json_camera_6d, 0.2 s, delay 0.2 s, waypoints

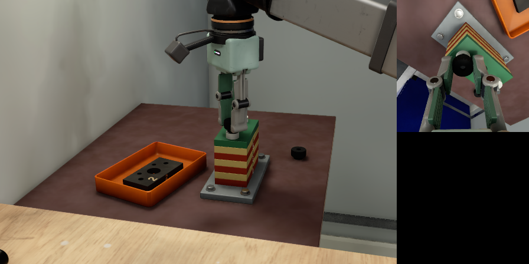R 54 -21 809, 3 93 37, -47 -31 83, 25. Base. Camera 399, -3 -93 -36
{"arm": {"position": [0.054, -0.021, 0.809], "rotation": [-0.885, 0.192, -0.424, -0.465, -0.312, 0.828], "gripper": 0.025}, "base": [0.000, 0.000, 0.000]}

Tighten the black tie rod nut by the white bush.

{"arm": {"position": [0.054, -0.022, 0.809], "rotation": [-1.000, 0.030, 0.001, -0.010, -0.366, 0.931], "gripper": 0.032}, "base": [0.000, 0.000, 0.000]}
